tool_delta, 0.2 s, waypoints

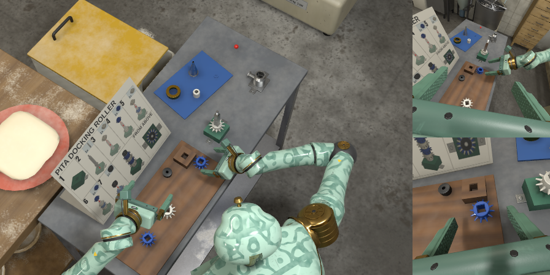R 16 1830 805, -64 68 36, 49 0 87, 85. L -162 1555 586, 34 50 80, 93 -5 -37, 110. Base. Camera 1910, 0 90 44, 100 0 0

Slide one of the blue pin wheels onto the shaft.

R501500502501499500496 B500500500
